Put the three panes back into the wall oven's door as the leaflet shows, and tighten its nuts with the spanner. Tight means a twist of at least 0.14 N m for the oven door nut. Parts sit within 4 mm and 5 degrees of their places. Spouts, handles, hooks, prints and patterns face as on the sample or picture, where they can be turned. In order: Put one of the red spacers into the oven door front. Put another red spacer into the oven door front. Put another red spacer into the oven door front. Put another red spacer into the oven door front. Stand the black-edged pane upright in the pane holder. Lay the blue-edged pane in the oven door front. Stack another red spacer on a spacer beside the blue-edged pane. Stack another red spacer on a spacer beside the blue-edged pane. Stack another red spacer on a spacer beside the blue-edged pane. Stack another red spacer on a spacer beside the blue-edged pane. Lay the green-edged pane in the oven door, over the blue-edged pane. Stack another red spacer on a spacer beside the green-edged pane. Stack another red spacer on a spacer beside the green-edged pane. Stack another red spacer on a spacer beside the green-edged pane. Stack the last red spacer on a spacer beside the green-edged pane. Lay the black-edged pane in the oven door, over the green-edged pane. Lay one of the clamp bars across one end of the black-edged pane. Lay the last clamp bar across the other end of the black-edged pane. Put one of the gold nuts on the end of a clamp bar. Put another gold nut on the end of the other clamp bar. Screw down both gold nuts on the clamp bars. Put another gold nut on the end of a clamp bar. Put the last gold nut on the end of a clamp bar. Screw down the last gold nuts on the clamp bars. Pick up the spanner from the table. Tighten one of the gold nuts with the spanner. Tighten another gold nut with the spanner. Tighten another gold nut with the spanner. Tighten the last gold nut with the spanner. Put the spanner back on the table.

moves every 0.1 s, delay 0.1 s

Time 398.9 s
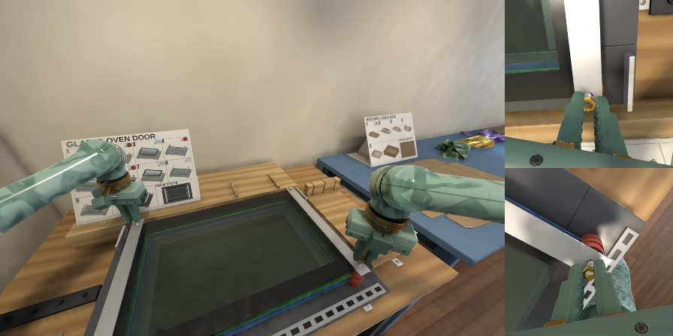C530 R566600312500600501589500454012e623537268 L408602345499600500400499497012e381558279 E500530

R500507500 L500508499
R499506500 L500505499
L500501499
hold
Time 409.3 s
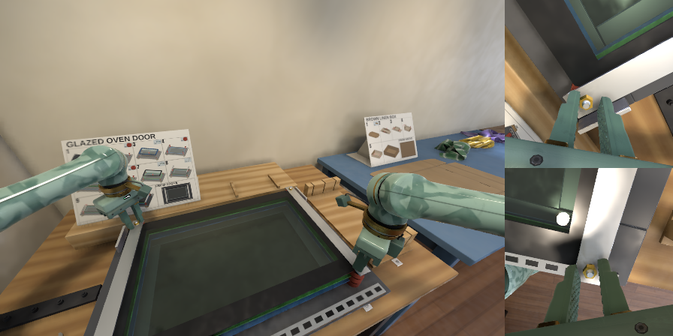C530 R565604311500600501563500577020e624544268 L407605345499600500468499405021e380555278 E500530

R500500500500448500500 L500499499500449500500
R500499500501449500500 L500499499500449500500
R500499499501449500500e499503500 L500500500500449500500
R500500499500449500500 L500499500500448500500
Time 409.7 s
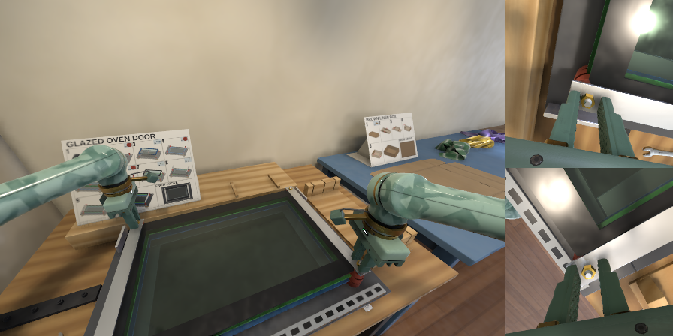C530 R566604311500600501489499599020e624548268 L407605345500600500544500410021e379552278 E500530

R500500500500449500500 L501499499500448500500
R500500500500449500500 L501500499500449500500
R500499499500448500500 L500500499500449500500
R500499499500448500500 L500499500500449500500
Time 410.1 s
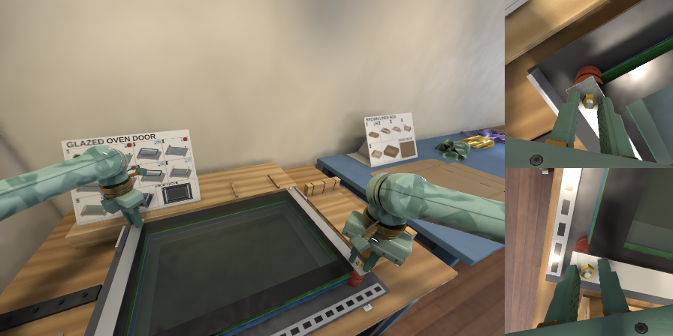C530 R565604311500600500422499562020e624550268 L408605345499600500595500469021e379549279 E500530

R500500499500449500500 L500499500501448500500
R500500500501450500500 L500499499501449500500
R500499500501448500500 L500499499500449500500e500490500
R500499499500449500500 L500499499500449499500
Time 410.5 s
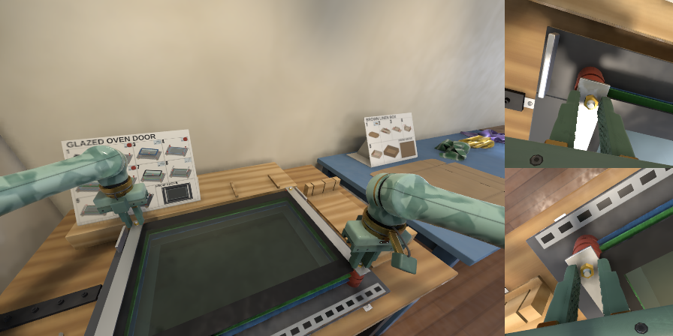C530 R565604311500600501401500488020e623554268 L408605345499600500589501546021e379546279 E500530

R500500499500450500500 L500499500500449499500
R500500500500457500500 L500500500500457500500
R500500500500467500500 L500499500500467500500
R500500500500481500500 L500499499500481500500
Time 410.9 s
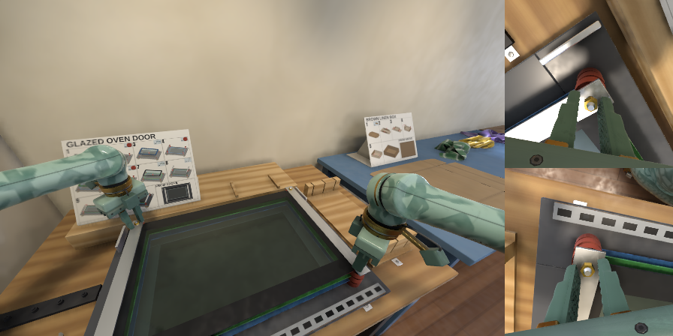C530 R566604311500600501432500427020e623557268 L408605345500600500539500592021e380543279 E500530

R500499499500494500500
hold
hold
R500499500 L500500500
R501499501500500500497 L500500501500500500497
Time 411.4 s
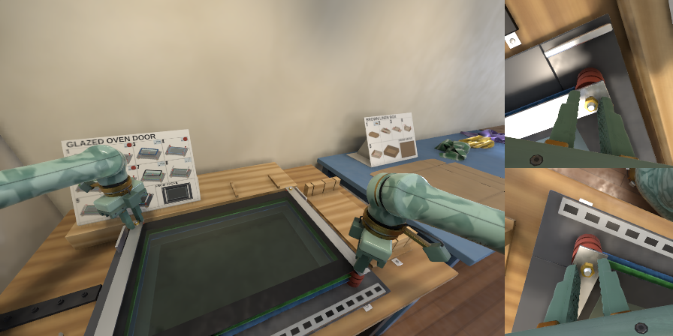C530 R566604311500600501440500420020e623558268 L407605345500600500529500596021e380542279 E500530

L501499501500500500496
hold
R500500499500500500496 L500499499500500500497
hold
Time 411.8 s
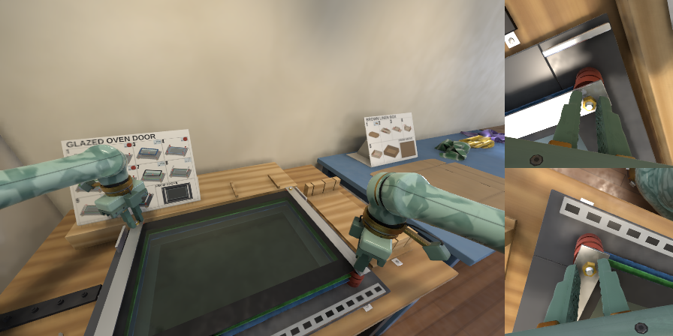C530 R566604312500600500440500420019e623558268 L408605345500600500529500596017e380542279 E500530

R500499499500500500497 L499500499500500500497
hold
R500499500500500500497
hold
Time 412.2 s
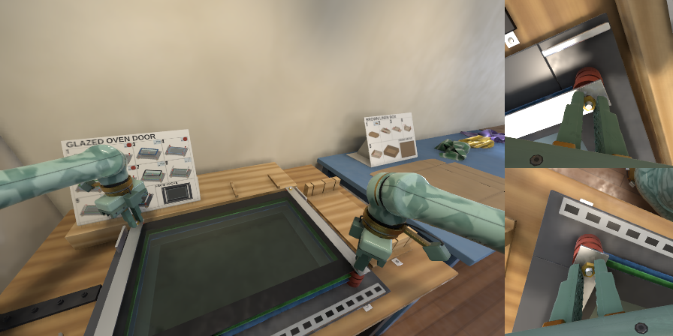C530 R566604311500600500440500420014e623558268 L408605346500600500529500596013e380542279 E500530

hold
R500499500501503500500 L499500499500502500500
R500499500501514500500 L499500499500514500500
R500499500500527500500 L499500498500527500500
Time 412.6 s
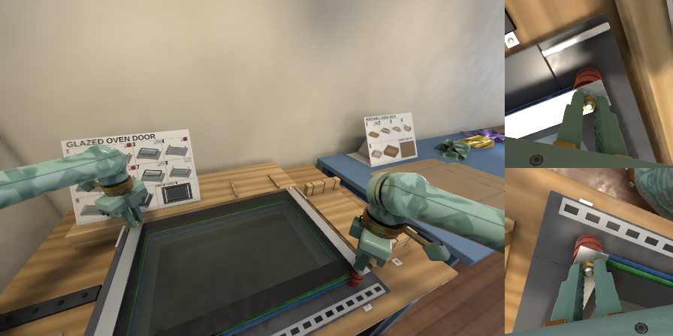C530 R566604311500600500439500421012e623558268 L408605346500600500530500595013e380542279 E500530

R500499500500539500500 L499500498500539500500
R500500500500547500500 L499500498500548501500
R500500500500551500500 L499500498500552501500
R500500500500551499500 L499500498499552500500
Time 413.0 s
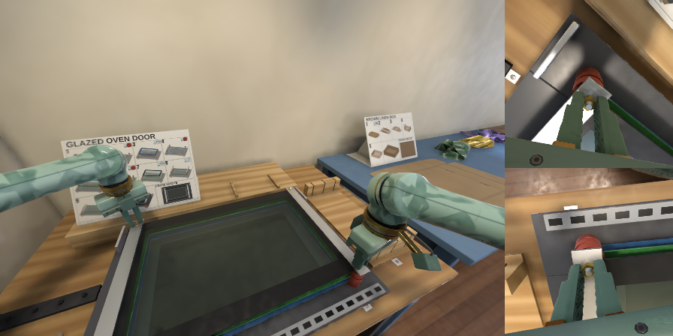C530 R566604311499600500406500465012e623555268 L408605346500600500576500565013e379545279 E500530

R499500500500551499500 L499500498499551500500
R499499500501552500500 L499500498500552501500e500504501
R499499500501551500500 L499500498500552501500
R499499500500551500500 L499500498499552500500
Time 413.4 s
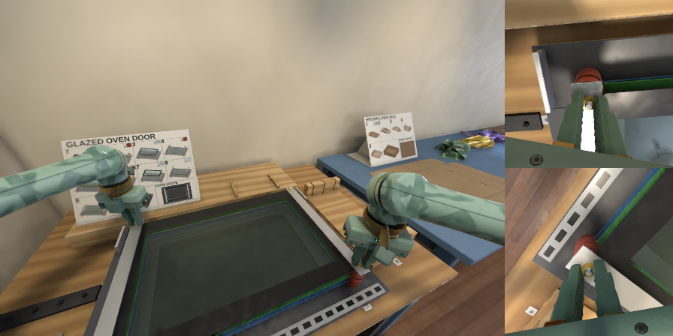C530 R566604311500600501410500543012e624552268 L408605346500600500600500492013e379547279 E500530

R499500500500552500500 L499500498499553500500
R498500500501551500500 L499500498500552501500
R498499500501550500500 L499500498500551501500
R498499500500551501500 L499500498499551500500
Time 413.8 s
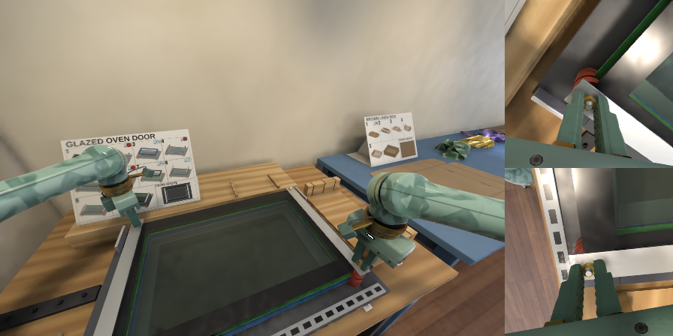C530 R566603311500600501466499594012e624549268 L408605345500600500564501423013e379550279 E500530

R498500500500551501500 L499500498499552500500
R498500500501551500500e499490501 L499500499500552501500
R498499501501552500500 L499500499500553501500
R498499501500551501500 L499500498499551500500
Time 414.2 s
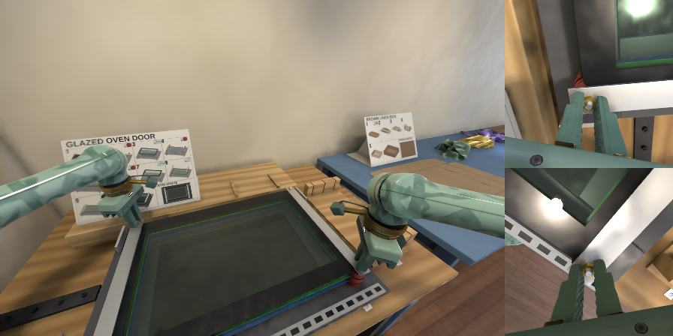C530 R566604311500600501543499590013e624545268 L408605345500600500491500400013e380554279 E500530

R498499501500552501500 L499500498499552500500
R498499501501551500500 L499500499500552500500
R498499501501551500500 L499500499500552500500
R499499501501551500500 L499500499500551501500
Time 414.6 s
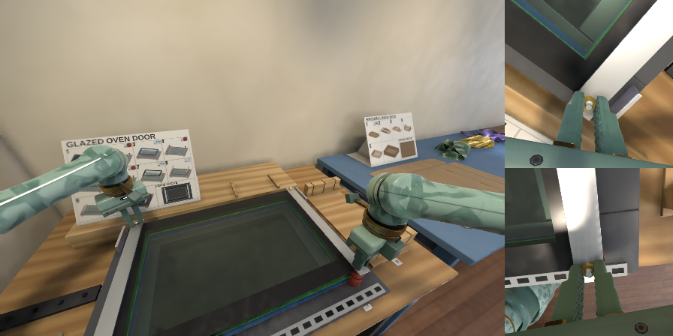C530 R566604311500600500594500533013e623542269 L408605345500600500423500437013e380557279 E500530

R499499501501551501500 L499500498500552501500
R499499501501551501500 L499500498500552500500
R499499501501551500500 L499500499499552500500
R499499501501550500500 L499500499499550500500e502504501
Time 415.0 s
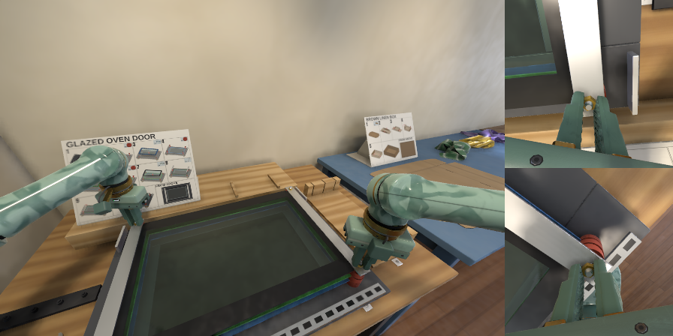C530 R566604311500600500590500457012e623539268 L408605345500600500401500510013e381561279 E500530

R499499501501544500500 L499500499500543500500
R499499501501533500508 L499500498500533500508
R499499501500519500500 L499500498500520500500
hold
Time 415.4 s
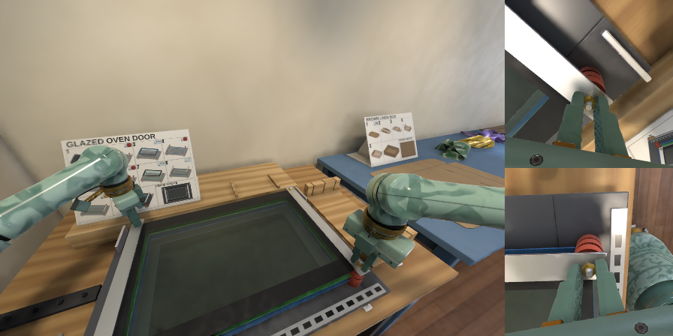C530 R565604311500600501545501411020e623537269 L408605345500600500427500569013e382563279 E500530

R500500499
R500500499501497500500 L501499500500497500500
R500500499501486500500 L500499500500486500500
R500499499500473500500 L500499500500473500500
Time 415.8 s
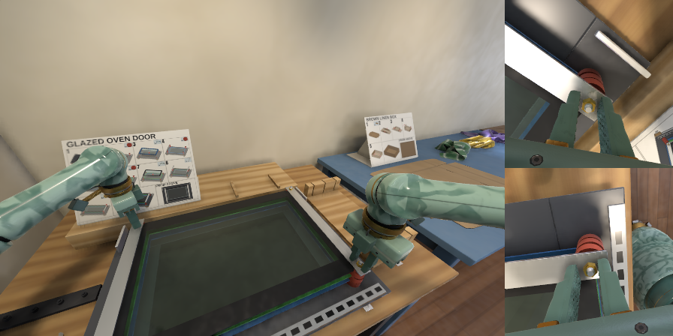C530 R565604311500600501542501409020e623537269 L408605345500600500430500572021e382563279 E500530

R500499500500461500500 L500500499500461500500
R500500500500453500500 L500500499500453500500
R500500500500449500500 L500499500500449500500
R500500499500448500500 L500499500500448500500
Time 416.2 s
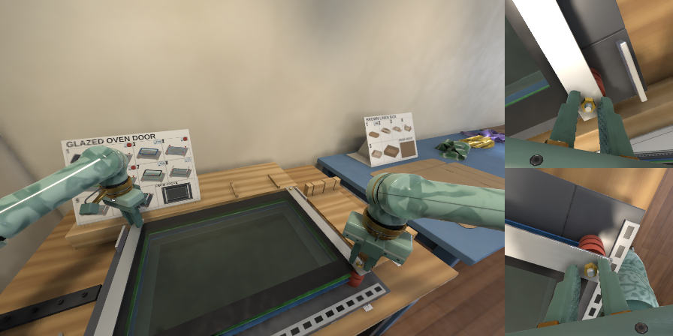C530 R565604312500600501583501445020e623539269 L408605345500600500403500524021e381561279 E500530

R500500499500448500500 L500499500500448500500
R500499499500449500500e500503500 L500499499500449500500
R501499500500448500500 L500500499500448500500
R500500500500448500500 L500499499500448500500
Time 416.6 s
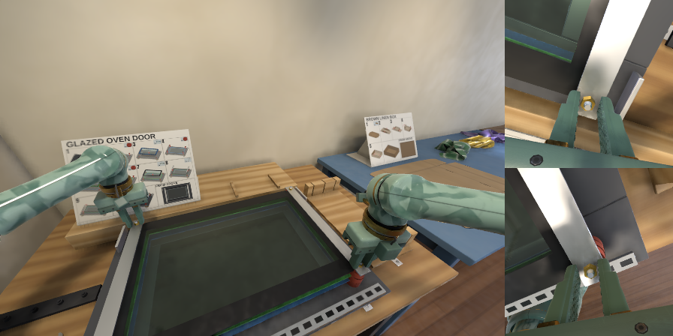C530 R565604311500600501598500521020e624542268 L408605345500600500415500448021e380557279 E500530

R500500499500449500500 L500499499500449500500
R500499499500449500500 L500499500500449500500
R500499499500448500500 L500500500500448500500
R500500500500448500500 L500500499500449500500
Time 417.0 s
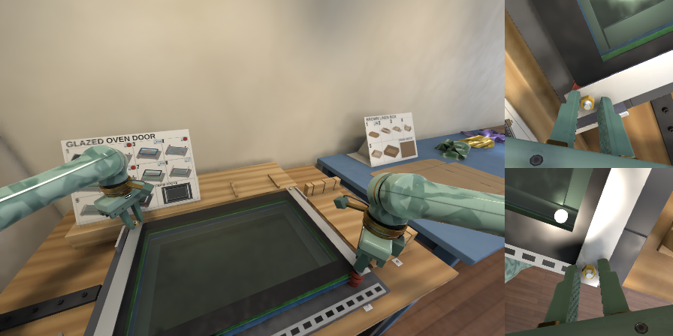C530 R566604311499600501554500584020e624545268 L408605345499600500477500403021e380554279 E500530

R500500500500449500500 L500499499500449500500
R500500499501449500500 L500499500500448500500
R500500499501449500500 L500499500500449500500
R500499499500448500500 L500499499500449500500
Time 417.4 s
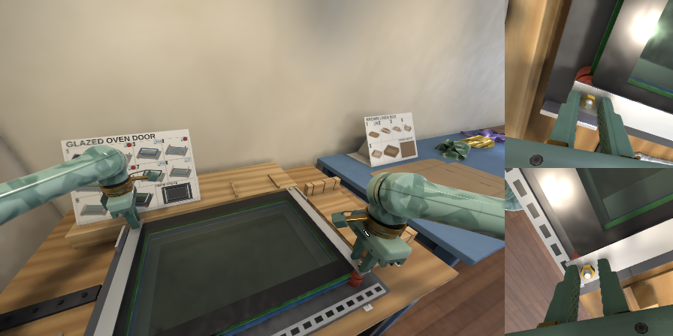C530 R566604311499600501478499598020e624548268 L407605345499600500553500415021e380551279 E500530

R500499500500448500500 L500499499501449500500
R500500500501448500500 L500500500501448500500
R500500500501449500500 L500500500500448499500
R500500499500449500500 L500499499500448499500e500490500
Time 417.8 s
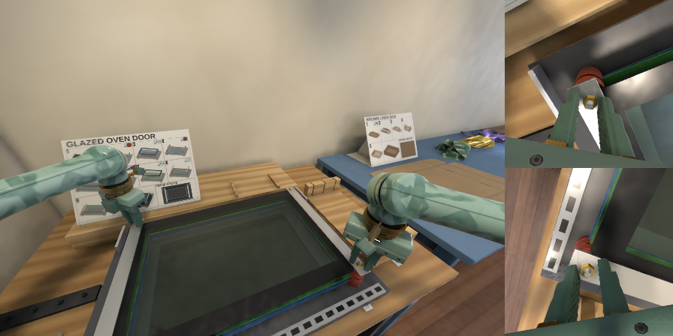C530 R566604311499600501415499553020e624552268 L407605345499600500598501479021e379548279 E500530

R500500499500449500500 L500499499500449500500
R500499499500448500500 L500499500500449500500
R500499500500448500500 L501499500500449500500
R500500500500451500500 L500499499500450500500
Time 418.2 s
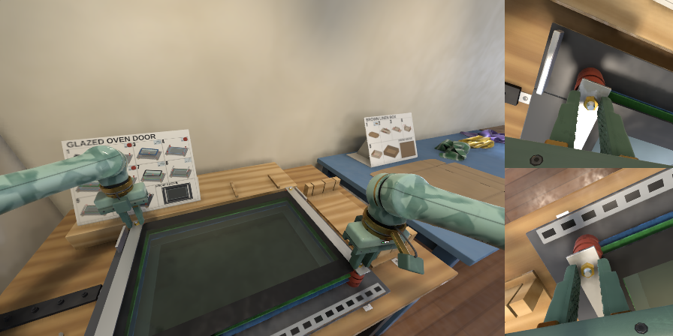C530 R566604312500600500403500476020e623555268 L407605346500600500584500555021e380545279 E500530

R500500499500457500500e500503500 L500499499500457500500
R500499499501466500500 L500500499500466500500
R500499500500482500500 L500500500501482500500
R500500500500494500500 L500499500501494500500
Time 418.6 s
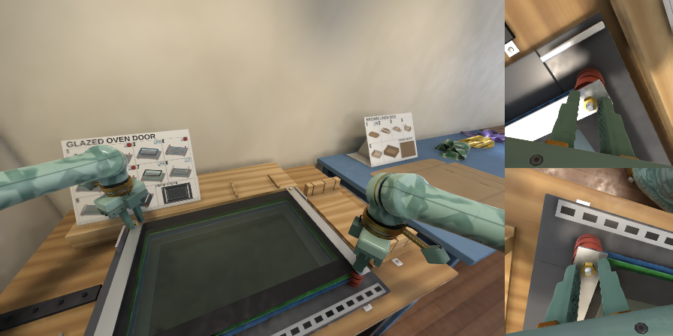C530 R566604311500600501437501422020e623557268 L408605345500600499533501594021e380542279 E500530

hold
hold
R501499499 L500499499
R501499499500500500497 L500499499500500500497
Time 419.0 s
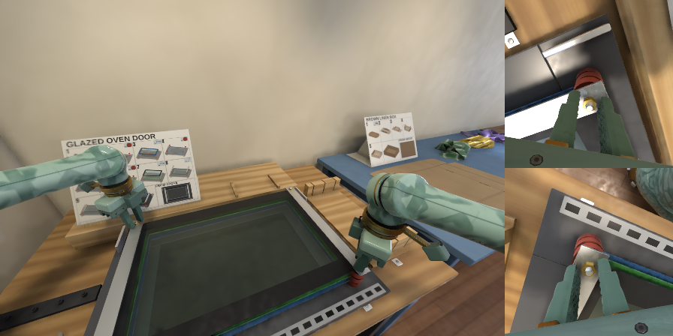C530 R566604312500600501441501419020e623557268 L408605345500600500528500596021e380542279 E500530

R500499499 L500499499500500500496
R500499499500500500497
L500500499500500500497
R500499499500500500497
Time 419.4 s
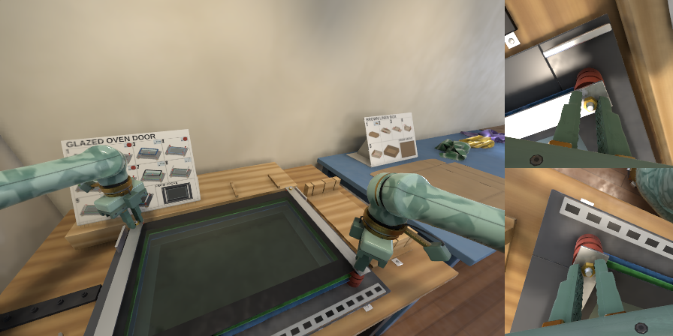C530 R566604311500600501441501419014e623557268 L408605345500600500528500596014e380542279 E500530

R500499499 L500499498500500500497
hold
hold
R500499500500503500500 L500499498499503500500
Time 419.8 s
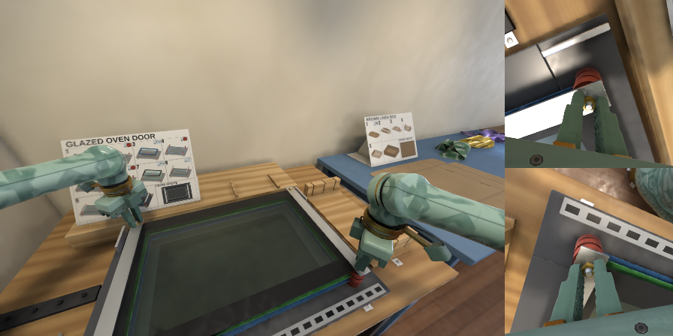C530 R566604311500600500441500419013e623557268 L408605345500600501528499596013e380542279 E500530

R500499500500514500500 L500499498499514500500
R500499500501527500500 L500499498499527500500
R500499499501540500500 L500500498500539500500
R500499499500548500500 L500500498500548500500
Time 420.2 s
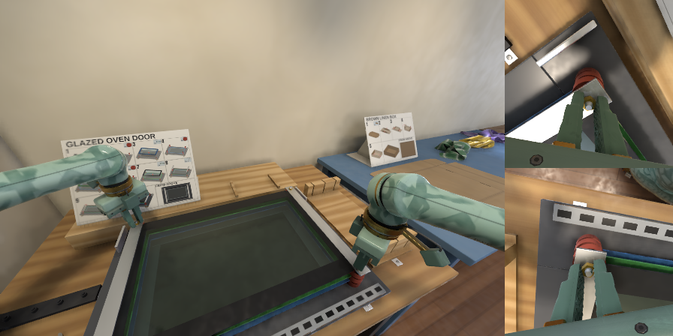C530 R566604311500600501420500439013e623556268 L408605345500600500554500584013e380543279 E500530

R500499499500551500500 L500500497499552500500
R500499499500551500500 L499500497499552500500e500504500
R500499499500552500500 L499500497499553500500
R499499499500552500500 L499500497500552501500
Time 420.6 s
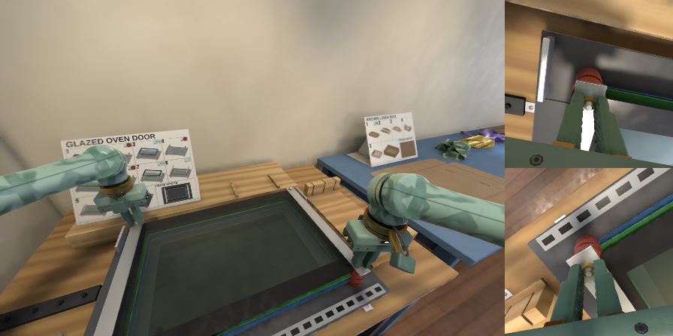C530 R566604311500600500401500513013e624553268 L408605345500600500598500522013e379546279 E500530

R499499499500551500500 L499500497500552501500
R499499499500551500500 L499500498499552501500
R499499499500551500500 L499500498499552501500
R499500499500551500500 L499500498499551500500
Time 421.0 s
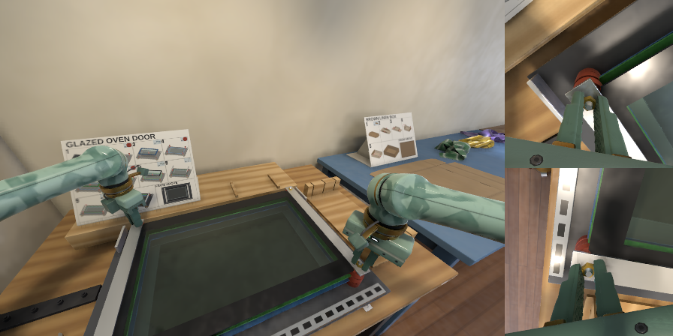C530 R566604311500600501440499580013e624550268 L408605345500600501584501446013e379549279 E500530

R499500499500552500500 L499500498499552500500
R499500500500552500500 L499500498499553501500
R499500500500551500500 L499500498500552501500
R499500500500552500500 L499500498500553500500
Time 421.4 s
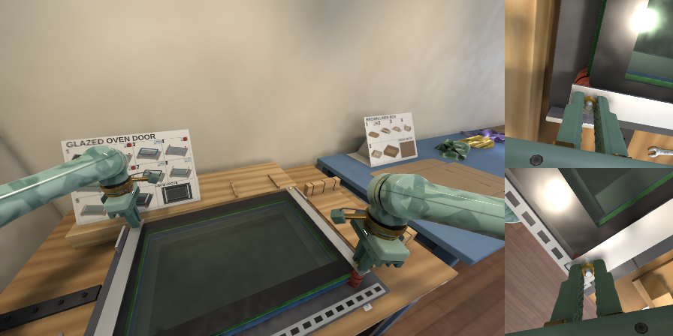C530 R566604311500600501514499599013e624547268 L408605345500600500521500402013e380552279 E500530

R499499500500551500500 L499500498499552500500
R499499500500551500500 L499500498499551501500
R499499500501551500500 L499500498500552501500
R499499500501551500500 L499500498500552500500e500504499
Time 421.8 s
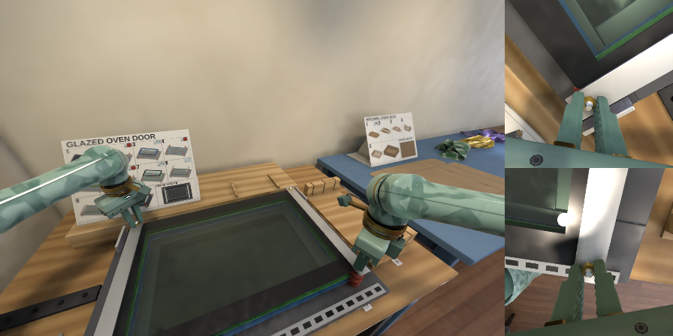C530 R566604311500600500581500559013e624544268 L408605345500600500445500417013e380556279 E500530

R499499500501552500500 L499500498500552500500
R499500500500551500500 L499500498500552500500
R499500500500551500500 L499500498499552500500
R499499500501552500500 L499500498499552501500
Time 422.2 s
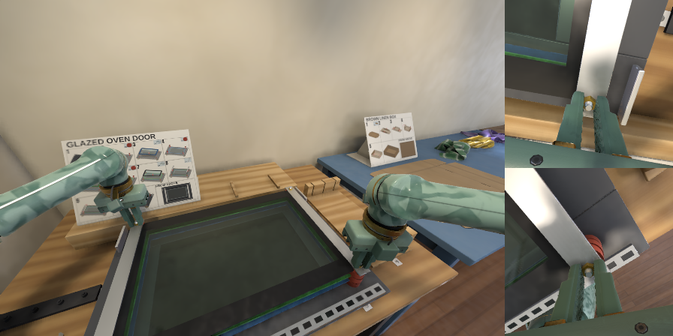C530 R566604311500600500599500484013e623541268 L408605345500600500402500481013e380559279 E500530

R499499500501552500500 L499500498500552501500
R499499500501549501500 L499500498500550500500
R499499500501543501500 L499500498499544500500
R499499500500534500508e500492500 L499500498499535500508
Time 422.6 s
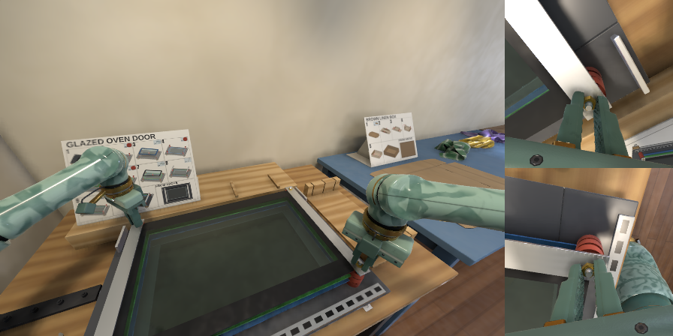C530 R566604311500600501560501420013e623538269 L408605345500600500415500553013e382562279 E500530

R499499500500519500500 L500500498500520500500
hold
R501500499 L500499499500501500500
R501500499500498500500 L500499500500498500500
